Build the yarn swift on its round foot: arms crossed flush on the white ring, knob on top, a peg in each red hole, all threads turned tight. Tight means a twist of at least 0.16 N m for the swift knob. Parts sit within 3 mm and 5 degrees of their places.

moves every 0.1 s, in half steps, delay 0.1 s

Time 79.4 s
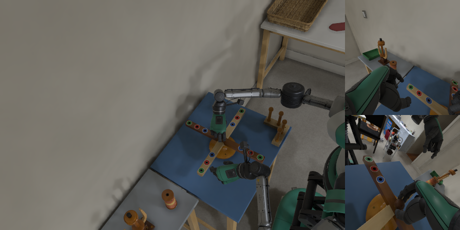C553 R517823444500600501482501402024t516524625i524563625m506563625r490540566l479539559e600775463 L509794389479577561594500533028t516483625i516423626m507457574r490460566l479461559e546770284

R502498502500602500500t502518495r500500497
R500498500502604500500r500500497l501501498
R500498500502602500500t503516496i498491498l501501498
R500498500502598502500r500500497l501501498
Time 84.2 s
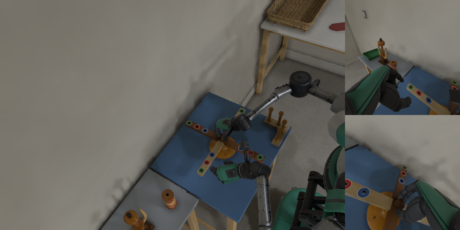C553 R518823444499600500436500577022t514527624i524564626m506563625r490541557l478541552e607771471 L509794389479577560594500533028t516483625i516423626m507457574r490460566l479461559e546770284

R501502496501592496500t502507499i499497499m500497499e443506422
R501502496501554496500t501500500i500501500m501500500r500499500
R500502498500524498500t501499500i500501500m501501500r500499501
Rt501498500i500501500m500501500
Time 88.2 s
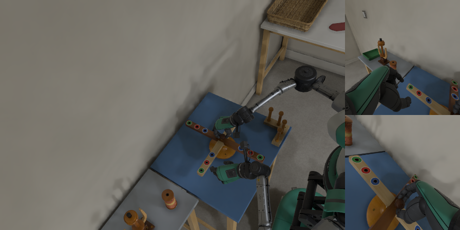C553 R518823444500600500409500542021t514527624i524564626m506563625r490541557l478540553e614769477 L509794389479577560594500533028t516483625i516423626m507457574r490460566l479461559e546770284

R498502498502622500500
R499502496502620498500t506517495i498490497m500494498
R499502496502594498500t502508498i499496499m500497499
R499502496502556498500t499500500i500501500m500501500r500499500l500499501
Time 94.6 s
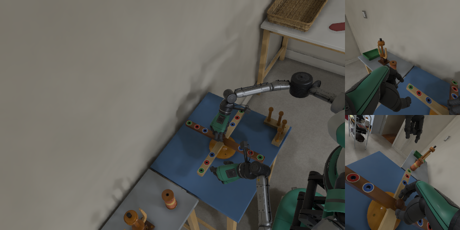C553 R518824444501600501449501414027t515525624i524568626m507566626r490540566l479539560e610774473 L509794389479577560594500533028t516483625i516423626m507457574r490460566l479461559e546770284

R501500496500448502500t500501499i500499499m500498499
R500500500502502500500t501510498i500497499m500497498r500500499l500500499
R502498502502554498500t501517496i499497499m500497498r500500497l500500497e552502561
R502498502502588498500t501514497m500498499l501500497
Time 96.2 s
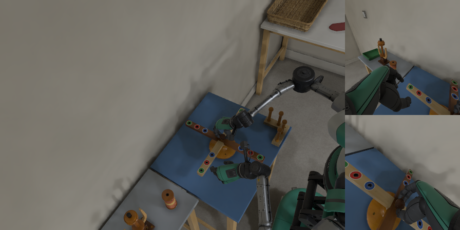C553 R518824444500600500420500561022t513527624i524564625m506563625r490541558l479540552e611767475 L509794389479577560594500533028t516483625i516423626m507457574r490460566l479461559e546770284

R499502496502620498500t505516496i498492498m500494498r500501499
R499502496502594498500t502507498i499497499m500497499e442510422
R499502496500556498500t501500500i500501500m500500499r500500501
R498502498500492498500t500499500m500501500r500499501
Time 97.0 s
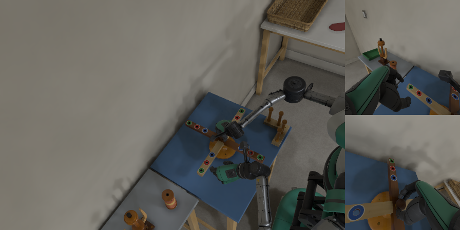C553 R517824444500600501454499589027t513524624i524566625m506567626r490541557l479541551e602768466 L509794389479577561594500533028t516483625i516423626m507457574r490460566l479461559e546770284

R500500500500380500500m500503500r500500502l500499501
R500496502500384500500t501500500i500501500r500499504l500499503
R500498502498392500500t501501500e546496533
R500498500498400502500r500498503l501499506
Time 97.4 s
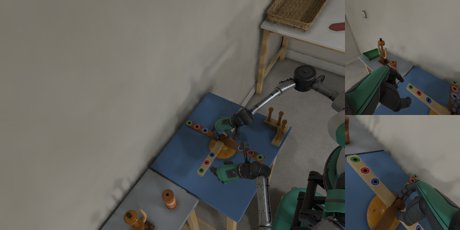C553 R518824444501600502404500527031t513523624i524569625m506569625r490540559l478540553e616767478 L509794389479577561594500533028t516483625i516423626m507457574r490460566l479461559e546770284

R498496502498406502500t501501500r500500502
R500498502498408500500r500500502
R498498502498406500500r500500502l500500502
R498500500498402500500r500500502
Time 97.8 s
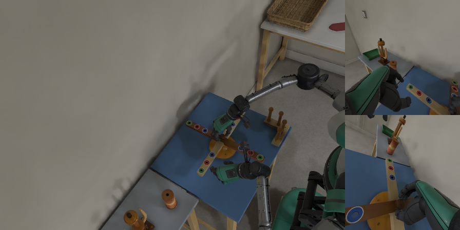C553 R518824444500600502408501461031t514524624i524569625m506570625r490539563l479539558e619769481 L509794389479577560594500533028t516483625i516423626m507457574r490460566l479461559e546770284

R500498500498400502500t500503500i500497500m500496500r500501503
R500498498498398502500t500504500i500496500m500495500
R500500498498398502500t500504500i500496500m500495500
R501500496498422502500t500499500i500496500m500495500
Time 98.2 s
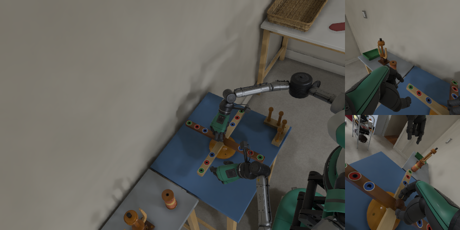C553 R517824444500600501453501412026t515525624i524567625m506567625r490540566l479539559e609774472 L509794389479577560594500533028t516483625i516423626m507457574r490460566l479461559e546770284

R501500496500458500500i499500500m500497500
R500500500504514499500t500507499i499498500m500498499r500500499
R500500502504562499500t501515497i499496499m500497498r500500497l500500498e557500566
R503500505502592500500t501512498i500497499l501500497
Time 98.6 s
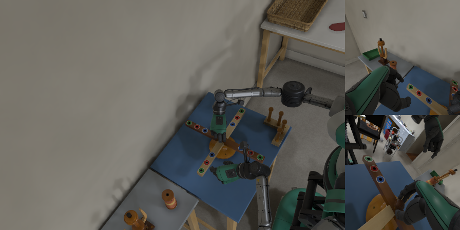C553 R517824444500600501481501402025t515523625i523565625m506563625r490540566l479539559e601774464 L509794389479577561594500533028t516483625i516423626m507457574r490460566l479461559e546770284

R504498501500602500500t502512497i500496498m500496498r500500497
R502498498500604500500t503512497i499494498m500494498r500500497l501501497
R500500498500598500500t504513497i499492498m499493497r500500497e547466537
R500500498500594502500t504515496m499492497r500500497l500500498
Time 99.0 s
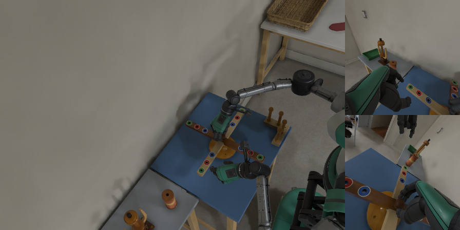C553 R517824444501600502425502434022t513527624i524565625m507564625r490540562l479539556e616773478 L509794389479577560594500533028t516483625i516423626m507457574r490460566l479461559e546770284

R500500498502592500500t505516496i499492498r500500497l500500498e512476509
R500500498502594500500l500500498
R498500498502598500500r500501497l500501498
R498500498502606502500
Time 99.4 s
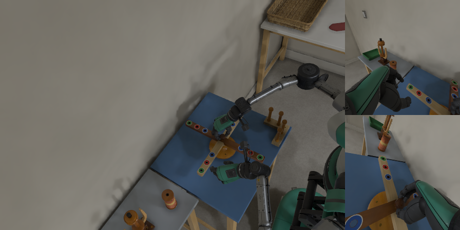C553 R518824444501600501400501492021t513527624i524565625m506563624r491540559l479540553e619767481 L509794389479577560594500533028t516483625i516423626m507457574r490460566l479461559e546770284

R498500498502614502500
R499502496502620500500t505516496m500494498r499501499l500501499e432496444
R499502496502622498500
R499502496502622498500
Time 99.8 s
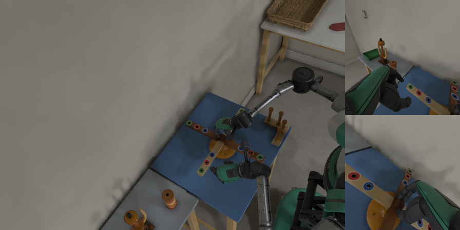C553 R518824444500600500423500564021t513527624i524564625m506562624r490541557l479541552e610767474 L509794389479577560594500533028t516483625i516423626m507457574r490460566l479461559e546770284

R499502496502618498500t504513497i499494498m500495498r500501499e430512411
R499502496502586498500t502505499i499498499m500498499
R499502496502546498500t500499500i500501500m500501500r500499500
R498502498502488500500t500498500i500501500r500499501
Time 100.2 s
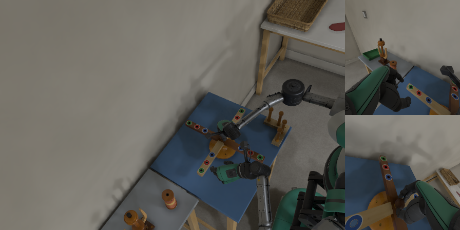C553 R518823444500600501488499599022t513527624i524565625m506563625r490542556l478542551e597768459 L509794389479577560594500533028t516483625i516423626m507457574r490460566l479461559e546770284

R498500500500440500500t500497500i500501500m500501500
R498500502500410500500t500497500i500502500m500501500e550486568
R498498502500404502500t500496500i500503500m500502500
R500498500500404502500t500498500m500502499
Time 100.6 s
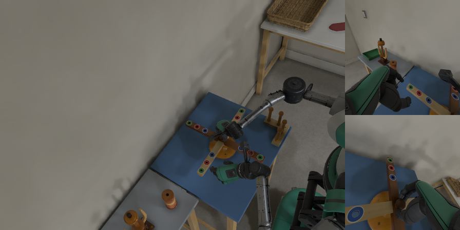C553 R517824444500600501459499591027t513524624i524567625m505566625r490541557l478542551e601768465 L509794389479577560594500533028t516483625i516423626m507457574r490460566l479461559e546770284

R500496500500408500500m500502499l500500501e559494556
R500498502500432500500t501500500i500501500m500503500r500499504l500499501
R500496502500460502500l501498505
R500500500500482502500t502500500m501502501l500499504
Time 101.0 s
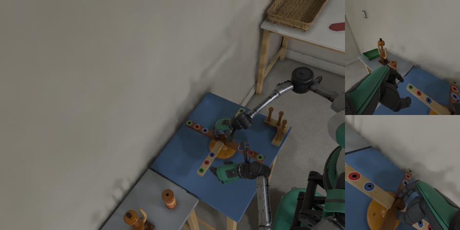C553 R517824444500600502414499552032t513522624i524570625m506569624r490541558l478541552e611766475 L509794389479577561594500533028t516483625i516423626m507457574r490460566l479461559e546770284

Ri500501500r500500505l500499503
R500500500l500500502
hold
Rr500500502l500500502
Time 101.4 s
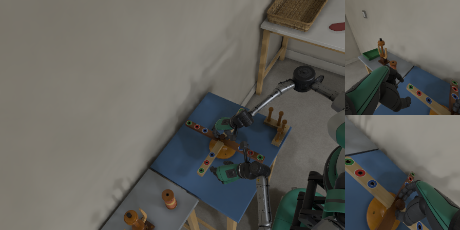C553 R517824444500600502411499545033t515522624i524571625m506570625r490540564l478540556e613767477 L509794389479577560594500533028t516483625i516423626m507457574r490460566l479461559e546770284

hold
Rl500500502
hold
Rl501500501
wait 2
R500500498500498500500t500504500i500496500m500495500
R500502498500494500500
Rt500504500i500496500m500495500
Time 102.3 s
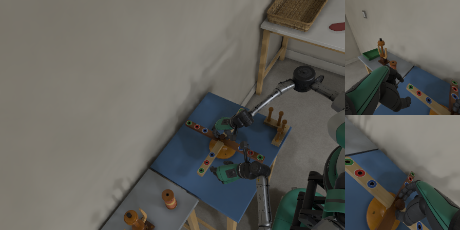C553 R517824444500600501411499545032t515523624i524570625m506570625r490540566l479540559e613767477 L509794389479577560594500533028t516483625i516423626m507457574r490460566l479461559e546770284

R502500500t500499500i500495500m500495500
Rm500498500
Ri500495500m500500499
Rt500501500i499500500m500498499
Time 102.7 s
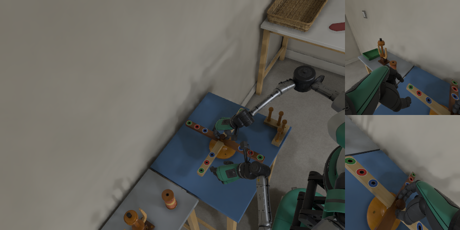C553 R517824444500600501410499543026t515524624i524564625m507565626r490540566l479540559e614767477 L509794389479577560594500533028t516483625i516423626m507457574r490460566l479461559e546770284

Rt501513497i499495498m499492497r500500499l500500499
Rt502523494i498490497m499488496r500500497l500500497
Rt502519495i499491497m499490496
Rt502521494i498490497m500488496r500500497
R500498500500512500500t502521493m500488495r500500497l501501498
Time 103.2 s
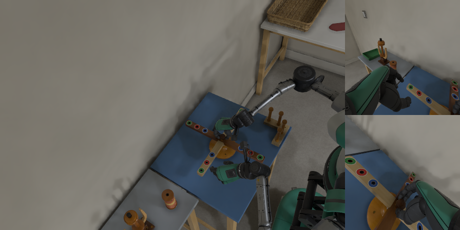C553 R517824444500600501410499543022t515527624i524563625m506564625r490540563l479540557e614767477 L509794389479577560594500533028t516483625i516423626m507457574r490460566l479461559e546770284

R500498500500532500500t502523493i498488496m500487495l501501498
R500500498500548500500t502524492r500500497l501501498
R502500498500556500500m499486494r500500497l500500498e466496470
R502500498500556500500t503527490i498487495m499485493l500500498
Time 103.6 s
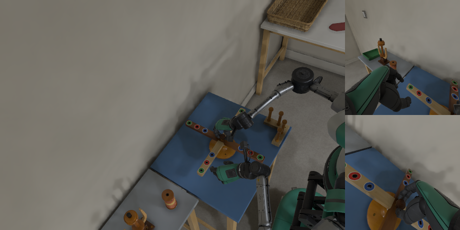C553 R517824444500600501419499559021t515527624i524563625m507564625r490540560l479541555e611767475 L509794389479577560594500533028t516483625i516423626m507457574r490460566l479461559e546770284

R502500498500556498500t503530489i497485495m499483493r500501498l500500498
R502500498500556498500l500501498
R502500498500556498500t504530489r500501499
R505502497500556500500m499482492r499501499
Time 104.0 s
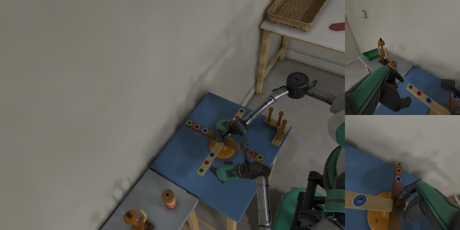C553 R517824444500600501447499585021t513527624i524562625m506564626r490541558l479541552e603767468 L509794389479577560594500533028t516483625i516423626m507457574r490460566l479461559e546770284

R505502497500556500500
R505502497498556498500t509530489r499501499e467504454
R505502497498556498500
R505502495500546498500
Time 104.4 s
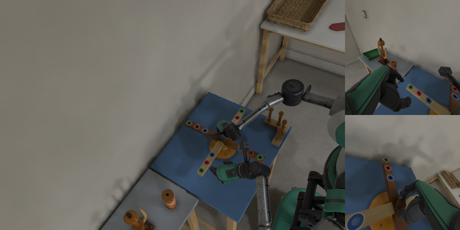C553 R517824444499600501483499599020t509528623i524562625m506565626r490541557l478542551e597769459 L509794389479577560594500533028t516483625i516423626m507457574r490460566l479461559e546770284

Rt512530489m499481491r500502499
hold
Rt514529489m499480491
hold
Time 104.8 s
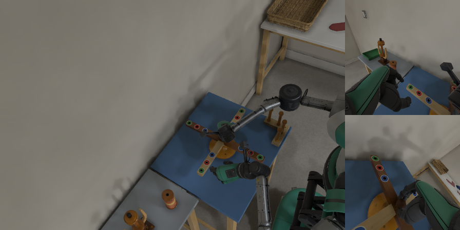C553 R517824444499600502503498600020t509528623i524562625m507565626r490543556l478542551e594769454 L509794389479577560594500533028t516483625i516423626m507457574r490460566l479461559e546770284

hold
R505502495498514500500
R505502495498524500500
R505502495498520498500t513530488i497485494m497479490
hold
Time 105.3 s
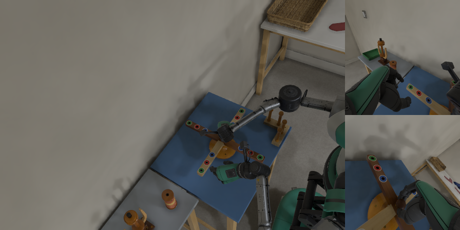C553 R517824444499600502510498599020t511528624i524562625m508565626r490543556l478542551e593770452 L509794389479577560594500533028t516483625i516423626m507457574r490460566l479461559e546770284

hold
Rt513529489i496484494m501481491
hold
hold
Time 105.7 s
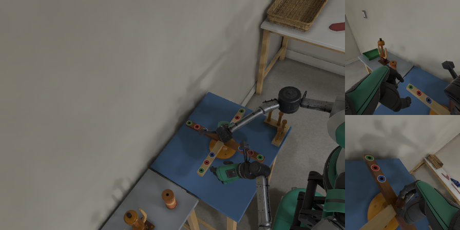C553 R517824444500600502514498599019t513529623i526563625m504564625r490543556l478542551e592770451 L509794389479577560594500533028t516483625i516423626m507457574r490460566l479461559e546770284

R503502497498514500500
R501502496498526500500t512529488i495482493
R501504496500522500500
hold
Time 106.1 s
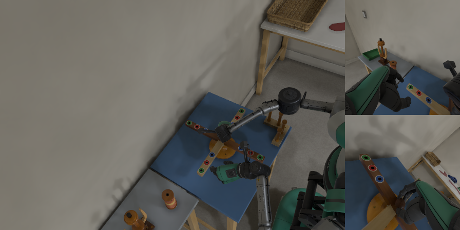C553 R518824444500600501522499598020t513528624i526563625m507564625r490543556l478542551e592771449 L509794389479577560594500533028t516483625i516423626m507457574r490460566l479461559e546770284

hold
R501502496498502500500
Rt514529488
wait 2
R499502496498498500500t508515496i497491497m499490496
R499502496498492500500t499500500i500499500m500499500
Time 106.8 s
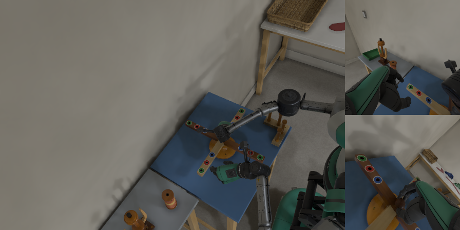C553 R518824444500600502525498597020t513528624i526563625m507564625r490543556l478542551e591771448 L509794389479577560594500533028t516483625i516423626m507457574r490460566l479461559e546770284

R499502496498488500500t500499500i500501500m500501500
R501500496500486500500t500498500i500501500m500501500
R500492498500486500500t501498500i500501500m500501500
R500480498500484500500t500497500i500501500m500502500
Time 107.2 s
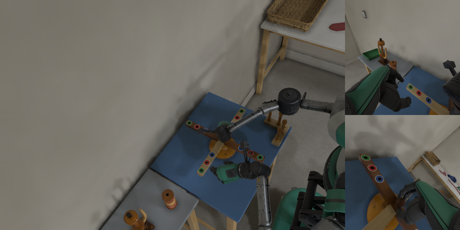C553 R518824444500600502519498598024t513527624i526566626m507566626r490543556l478542551e592771450 L509794389479577560594500533028t516483625i516423626m507457574r490460566l479461559e546770284

R500460500500478500500t501492500i499508499m500508499r500498503l500499502e511472523
R500446500500470502500t501493500i498509499m500509499r500499503l500498505
R500438500500466502500t502495500m500507499r500498506l500499504
R502442500500466500500i499502500m500502500r500499504
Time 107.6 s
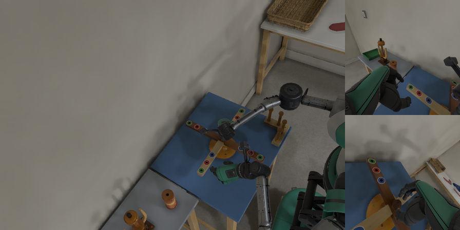C553 R517817444500600502503498600037t513520624i525573625m507573625r490542558l478541553e594766454 L509794389479577561594500533028t516483625i516423626m507457574r490460566l479461559e546770284

R500452502500474500500l500500502
R500466500498482500500m499499500r500500502
R500482500498490500500r500500502
R502494500500496500500r500500502l501500502
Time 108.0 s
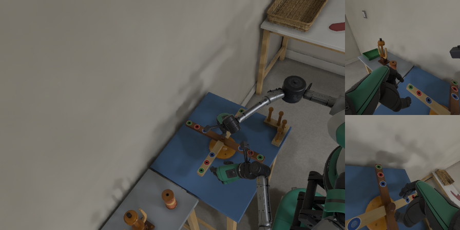C553 R518807444499600501484499599041t515519624i524575625m507575625r490541562l478540557e597762459 L509794389479577560594500533028t516483625i516423626m507457574r490460566l479461559e546770284

Rr500500502
R500500500r500500502
hold
Rt500500501i499501501m500499500l500499501
Rt500493502i498509502m500491496
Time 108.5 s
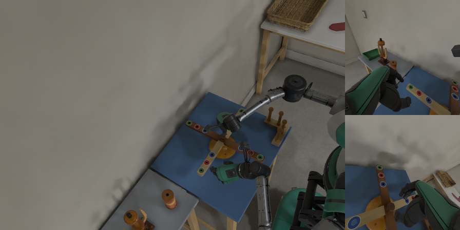C553 R518807444499600501483499598041t515519624i524575625m506575625r490541565l479540559e597761460 L509794389479577560594500533028t516483625i516423626m507457574r490460566l479461559e546770284

Rt500482502i496520502m499476479
Rt501475500i495523500m500470459
Rt500476497i494521496m501479459
Ri495511496m501494475r500499501
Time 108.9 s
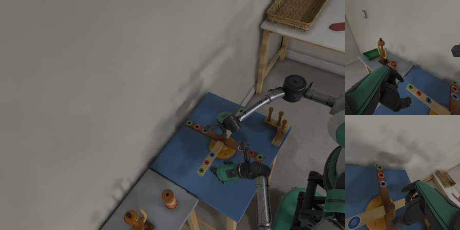C553 R518807444499600501483499598059t515498626i520597627m505546594r490541566l478539559e597761460 L509794389479577560594500533028t516483625i516423626m507457574r490460566l479461559e546770284

Rt500493498m501498491
Rm500500495
Rm500500495
hold
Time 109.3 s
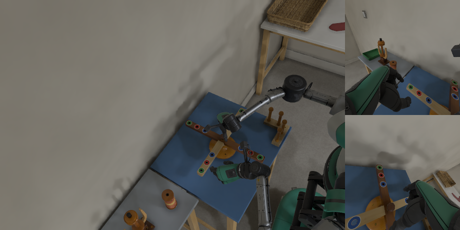C553 R518807444499600501483499598070t515487623i516601625m506543577r490540567l478539559e597761460 L509794389479577560594500533028t516483625i516423626m507457574r490460566l479461559e546770284

R507500504500498500500t500505501i499495500m500500499
R516498510497494503500t500511501i499490500
R536498524494488507500t500513501i500491500
R558498542492480510500t500514501e576500584
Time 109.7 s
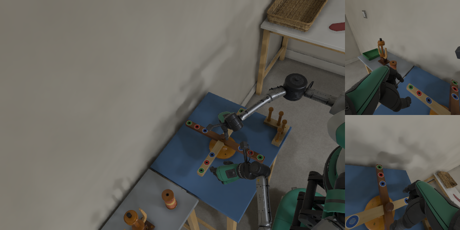C553 R519807445498600500480499598058t515495624i515593627m506544574r490540567l478539559e599761462 L509794389479577561594500533028t516483625i516423626m507457574r490460566l479461559e546770284

R578498556489474514500t500513500i500494499e607502601
R587498562486470515500t500513500i500490500e629506600
R591500561484468515500t500511500i500489500
R591498559486468515500t500511500i500489500
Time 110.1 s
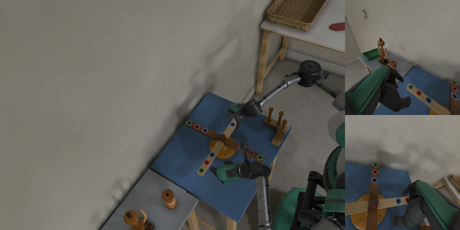C553 R535807455489599491462505592037t515511624i515583626m506543575r490540567l478539559e618762480 L509794389479577561594500533028t516483625i516423626m507457574r490460566l479461559e546770284

R591500561487468513500t500510500i500489500
R591500561487470513500t500508500i500495500
R591500563486470515500t500502500i500495500
R591500563484468515500t500499500i500498500
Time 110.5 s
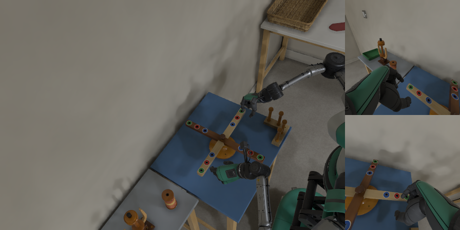C553 R553807467483596478442508581021t515522625i515573626m506543574r490540567l478539559e650765492 L509794389479577561594500533028t516483625i516423626m507457574r490460566l479461559e546770284

R589502563484468515500t500503499i500493499m500500499r500500499l501500499
R587502560484468515500t500502500i500499500m500501500l501500500
R586506558486468515500t500504499i500496499m500500499
R580508555486468515500t500500501i500502500m500500501
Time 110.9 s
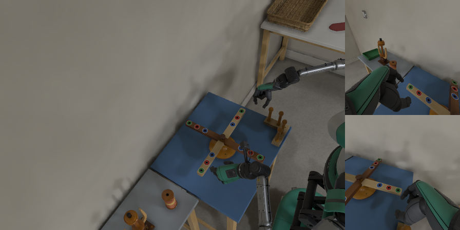C553 R571807478479591464425509565018t515523624i515569625m506544574r490540566l479539559e682765488 L509794389479577561594500533028t516483625i516423626m507457574r490460566l479461559e546770284

R571520548484468515500e572498463
R560530544484468515500t500499500e542506475
R542548534486468517500
R522570519486468517500
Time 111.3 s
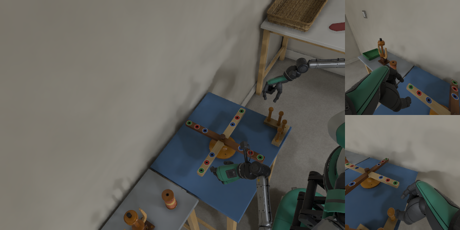C553 R584812488479584451412506547018t515523625i515570625m506543575r490540566l479539559e698764480 L509794389479577561594500533028t516483625i516423626m507457574r490460566l479461559e546770284

R507586504487470513500
R496584489489476512500
R492568480494484509500
R493546478497490505500
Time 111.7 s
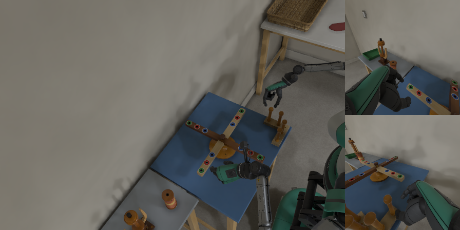C553 R586828488482578440405501530018t515523624i515570625m506543575r490540566l479539559e694766482 L509794389479577560594500533028t516483625i516423626m507457574r490460566l479461559e546770284

R496524483
hold
R501502496
hold
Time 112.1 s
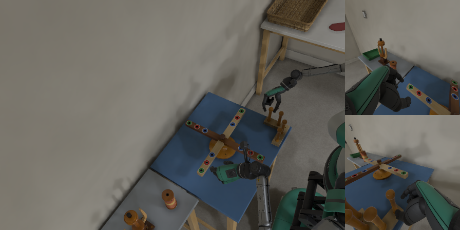C553 R585833485483577439404499527018t515523624i515570625m506543575r490540566l479539559e692767484 L509794389479577560594500533028t516483625i516423626m507457574r490460566l479461559e546770284

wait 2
R499506494t500504500i500496500
R499514487
R498524481500502498500t500504500i500496500
R498528479t500501500m500500499
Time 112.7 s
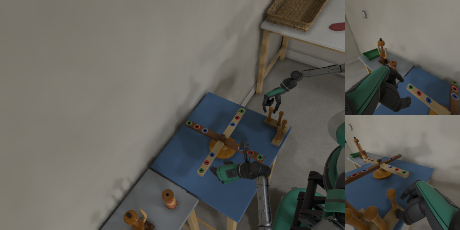C553 R585834483483577439404499527015t515526624i516568625m506543575r490540566l479539559e691767484 L509794389479577560594500533028t516483625i516423626m507457574r490460566l479461559e546770284

R498526479t500505499i500494499m500500497r500501498l500500499
R497518485500502500500t500503500i500496500m500500499r500501500l500500501
R496510491i500496500m500500501r500500501
R497506495t500502501i500497501l500500501
